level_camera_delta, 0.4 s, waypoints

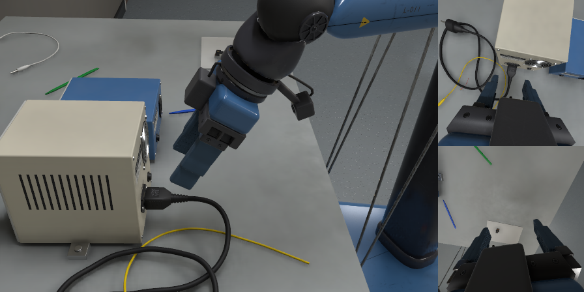R -133 237 1020, 0 100 0, -42 0 91, 94. L -32 334 431, -50 87 -1, -3 0 100, 54. Camera 449, 2 58 81, 100 -3 0

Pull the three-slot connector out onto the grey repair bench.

R500500500 L494511500
